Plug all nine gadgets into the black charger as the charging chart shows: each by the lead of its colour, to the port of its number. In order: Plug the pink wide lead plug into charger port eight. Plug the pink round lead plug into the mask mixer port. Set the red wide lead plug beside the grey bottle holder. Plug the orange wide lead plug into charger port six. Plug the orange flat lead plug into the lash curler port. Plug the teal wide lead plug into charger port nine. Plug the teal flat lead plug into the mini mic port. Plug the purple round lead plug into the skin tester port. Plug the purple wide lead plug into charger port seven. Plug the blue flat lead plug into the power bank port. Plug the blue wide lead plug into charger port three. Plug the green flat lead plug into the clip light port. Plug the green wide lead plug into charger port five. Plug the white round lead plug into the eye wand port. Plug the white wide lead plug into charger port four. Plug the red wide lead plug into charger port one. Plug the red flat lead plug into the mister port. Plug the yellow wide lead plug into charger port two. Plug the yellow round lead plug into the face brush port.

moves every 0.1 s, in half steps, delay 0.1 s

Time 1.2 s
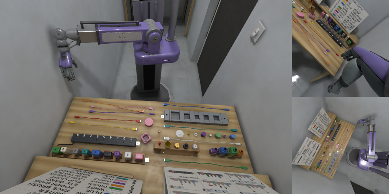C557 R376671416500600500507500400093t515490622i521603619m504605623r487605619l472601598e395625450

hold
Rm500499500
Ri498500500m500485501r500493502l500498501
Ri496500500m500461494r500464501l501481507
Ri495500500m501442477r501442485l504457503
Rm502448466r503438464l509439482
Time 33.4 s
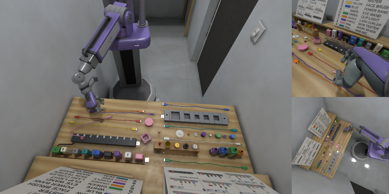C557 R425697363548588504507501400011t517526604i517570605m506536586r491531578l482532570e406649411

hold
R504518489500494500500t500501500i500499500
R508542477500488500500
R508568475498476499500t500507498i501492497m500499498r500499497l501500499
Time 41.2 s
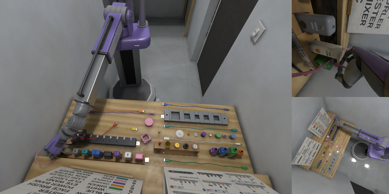C557 R364695300418556510488500401000t517537604i520558604m507532570r492529564l483531557e412659347

R501500503496500505500t504523484i505479483m500500501l501500501
R503502505494500506500
R501502504496500507500t504523483m500500499
R499506504497502503500
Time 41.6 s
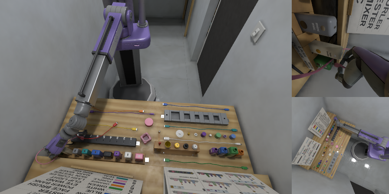C557 R364695300417555509488498401000t517537604i519557604m507532571r492529564l483531557e413660348

R499508504
R497512503500504500500
R497512501
hold
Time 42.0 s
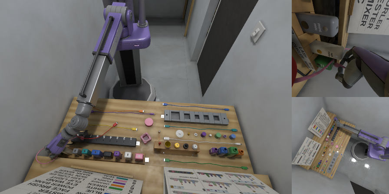C557 R364696301416553509487496401000t517537604i519557604m507532570r492529564l483531557e413662348

R497510503
hold
hold
hold
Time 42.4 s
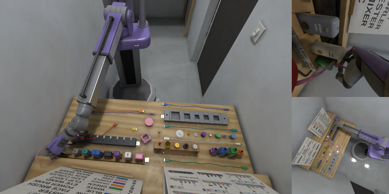C557 R364696301416553510486496401000t516537604i519557604m507532570r492529564l483531557e414662348

R499510504497500501500
R503510505493500502500
R501512504
hold
R497508503500502500500
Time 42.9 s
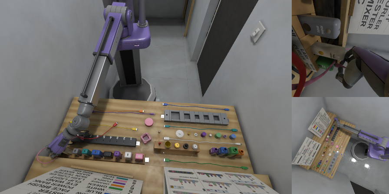C557 R365697301416553508486492401000t516537604i519557604m507532570r492529564l483531557e414663349

R497508503
R497510503500502500500
hold
R497510501502502501500
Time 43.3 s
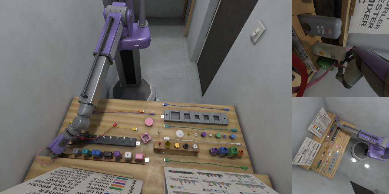C557 R365697301416553508485492401000t516537604i519557604m507532570r492529564l483531557e414664349

hold
hold
R497510503
hold
R499504502
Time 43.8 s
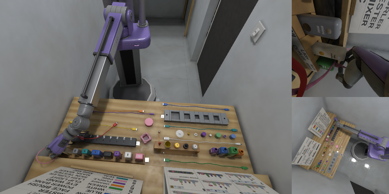C557 R365697301416553509484492402000t516537604i519557604m507532570r492529564l483531557e414664348

R499498502500500500500
R499496502
R499494502t504518488i504483487
Rt501507496i501494496r500500499
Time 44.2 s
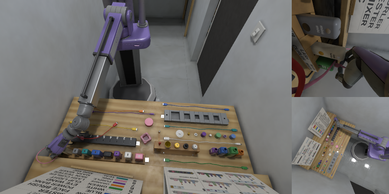C557 R364697301416553509484492402000t517537604i519557604m507532570r492529564l483531557e414663348

Rt499500500i500501500r500500499l501500500
Rt499499500r499500500l499500500
Rr499500500l500500501
Rt500498500i500500499r499500500l500500501
Rt500497499i500502500r501500500l501500500
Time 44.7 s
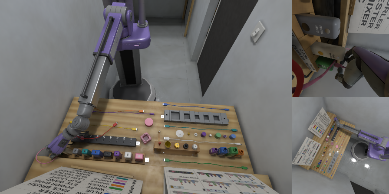C557 R364697301416553509484492402000t516535605i519560604m507532570r492529565l482531557e414663348

Rt499493500i499507501m500501505r500500503l500500502
Rt500492499i498509501m500502510r500501507l501499506
Rt501496500i499505501m500502511r499501506l500501509
Rm499503510l500500505
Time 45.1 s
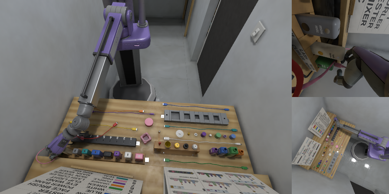C557 R365697301416553509484492402005t516529604i518566605m507533575r492529568l483531559e414663348

Rt501501500m499501506r500501503l500501503
R501496503m500501504r500501503l500501502
R508488501m500501503
R515476501r500501503l500501502
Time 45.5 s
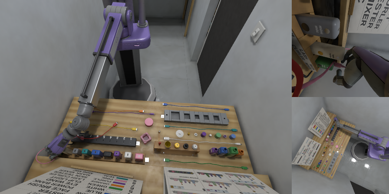C557 R365696301416553509484492402007t517528604i518567605m506535585r492530574l482531565e415663348

R523462499r500501503l500501505
R528456499
R519470500
R506486502
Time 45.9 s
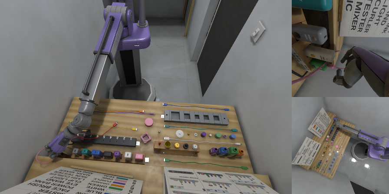C557 R369690301416553509484492402008t517529604i518567605m506536586r492531577l482532569e419657348

Rl500500501
hold
R503498503t500499500
R521490507501500498500
R544480513502496494500
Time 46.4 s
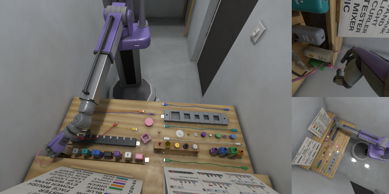C557 R370688301416553509484492402008t517529604i518567605m506536586r492532578l482532570e420656348

R567476520509482480500
R580478527518470466500
R575482529520464460500
R567486527520462458500
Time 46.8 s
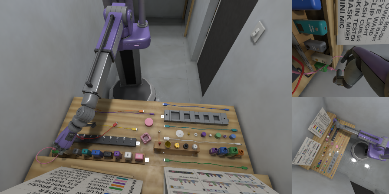C557 R384685304423563504496501400008t517528604i518567605m506536586r492532578l482532570e425646355

R559490526521462456500
R556492523521462454500
R552496521519464456500
R552498521519462456500
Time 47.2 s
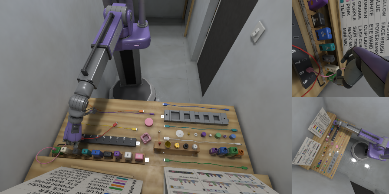C557 R398684309445583497525513404008t517528604i518567605m506536586r492532578l482532570e421635361

R552500521521462454500
R552500521521462454500
R554504522521462456500
R556508523521462456500
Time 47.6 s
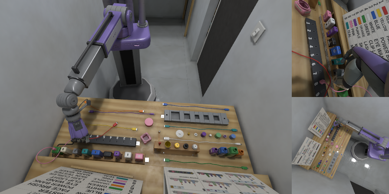C557 R411685314474597500555515418008t517528604i518567605m506536586r492532578l482532570e412630359

R561512525521462454500
R569518527521464456500
R578528532517474468500
R582538533511482478500
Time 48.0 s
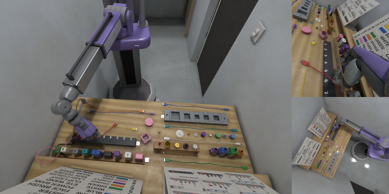C557 R423687319500600510576506436008t517528604i518567605m506536586r492532578l482532570e407635353

R563540527506490487500
R533536515
R513520506
hold
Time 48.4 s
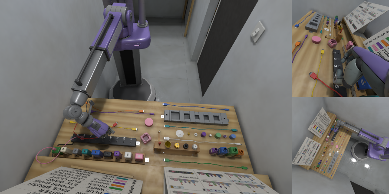C557 R439696325511598517584500445008t517528604i518567605m506536586r492532578l482532570e414644353

hold
hold
B496501500
B484503500
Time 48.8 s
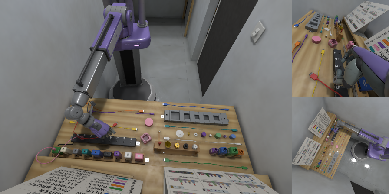C557 R439697325511598518584500445008t517528604i518567605m506536586r492532578l482532570e414645353

B470505500
B462507500
B464507500
B476505500
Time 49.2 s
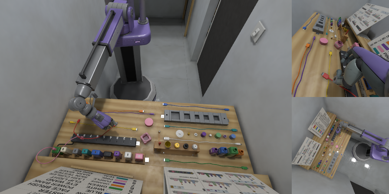C557 R441696340512598517584500445008t517528604i518567605m506536586r492532578l482532570e415645365

hold
hold
hold
hold
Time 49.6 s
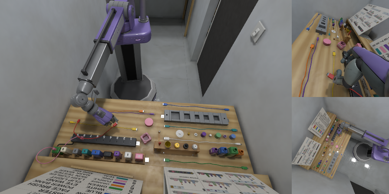C557 R441697343511598518584500445008t517528604i518567605m506536586r492532578l482532570e416645371

hold
hold
hold
R496520505
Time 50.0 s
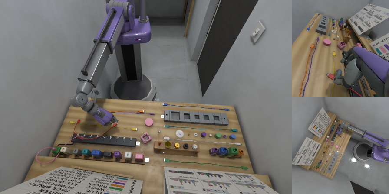C557 R441697343511598518584500445008t517528604i518567605m506536586r492532578l482532570e416645371

R493544508
R494570506
R496584505
R497572503
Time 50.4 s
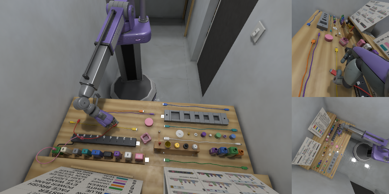C557 R440709344512598518584500445008t517528604i518567605m506536586r492532578l482532570e415653371

R499550504
R499524502
hold
hold
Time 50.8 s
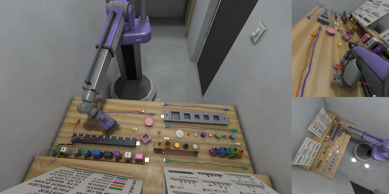C557 R440718344512598518584500445008t517528604i518567605m506536586r492532578l482532570e415664371

hold
hold
hold
R499496502
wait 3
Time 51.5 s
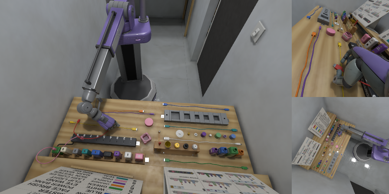C557 R440718344511598518584500445008t517528604i518567605m506536586r492532578l482532570e415663371

R506510500500496500500
R511520497500492500500
R509524499
R502520501
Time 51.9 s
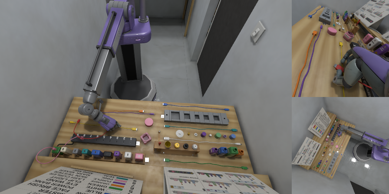C557 R441721344511598518586500448008t517528604i518567605m506536586r492532578l482532570e416666370

R499516502
R499510502
R499504502
hold
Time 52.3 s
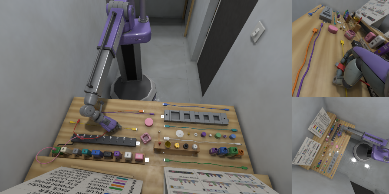C557 R442724344511598518586500448008t517528604i518567605m506536586r492532578l482532570e416669369

Rt500502500i500499500
Rt500505500i500496500
hold
Ri500496500
Rt500502500i501495499
Rt500502500
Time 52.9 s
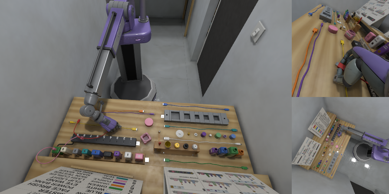C557 R442724344511598518586500448002t517532604i518563605m506536586r492532578l482532570e416669369

Rt500498500i500499500
Rt500501499i500498499m500500499r500499498l501500499
Rt501504498i501496498m500498496r500499496l501499496
Ri501495497l502499496
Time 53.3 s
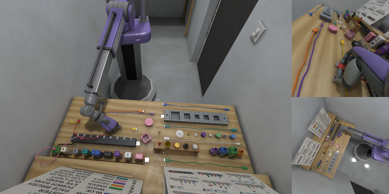C557 R442724344511598518586500448002t517532603i518561604m506536586r492532578l482532570e416669369

Rt501506498i501493497m500498496r500499496l502499496
Rt500506498m500498496r500499496l502500496
Rt500505498m500499496r500499496l501499496
Rm500499496r500499496l501499496
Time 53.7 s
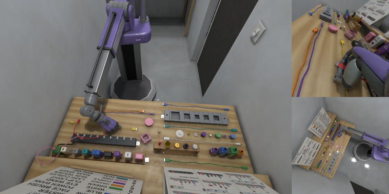C557 R442724344511598518586500448000t518533604i519561604m506534581r492530573l484531565e416669369

Rt500505497m500499496r500499496l500499496
Rt500507497i501492496m500499496r500499496
R500488500t501509495i502490494m500499496r500499496
R500472500i502489494m500499496r500499496l500501499
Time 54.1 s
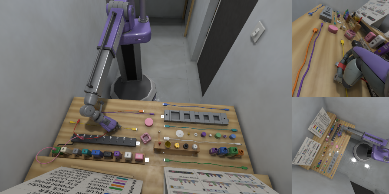C557 R442724344511598518586500448000t518534604i518561604m507532576r492529569l484530559e416669369

R499452502t501509495i502490495m500500496r500500496l500501499
R499434504t500506497i501494497l500501499
R492416504500508500500t500504497i501495498m500501498r500500497
R486402504501520498500m500501498
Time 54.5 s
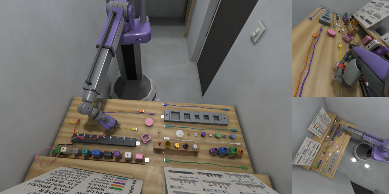C557 R441715344511598518586500448000t518534604i519561604m507532572r492529565l483531557e416661370

R475390504501536496500t500505497i501494497
R466382506502548494500t500506496i501492496r499501498
R461378508502554494500t501507496i502491496
R459376510502556494500t501508496i502490495l501500500
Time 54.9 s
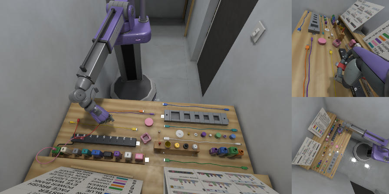C557 R437692344517597515570499429000t517534604i518561605m507533570r492528564l483531557e413641378

R461378508502556494500t501509495i502489494
R462378506503558492500t501510494
R464378507503560492500i502489494
R464380507504560495500
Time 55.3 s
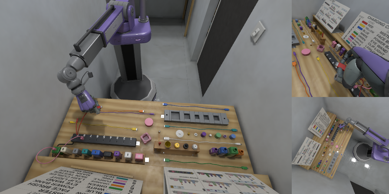C557 R429666345526596508535498406000t518534604i518561604m507533570r492529564l483531556e410620390

R462388506503552497500
R458400507501542496500
R451418507501528498500
R445436507501512498500
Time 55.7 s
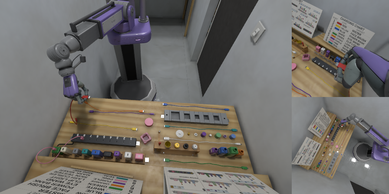C557 R420642346531595499496500400000t518534604i518561604m507533570r492529564l483531556e410600398

R439450507500504500500
R432460509t501509495i502491495
R434466508t501506496i501494497
R441468508t501505497i501495498
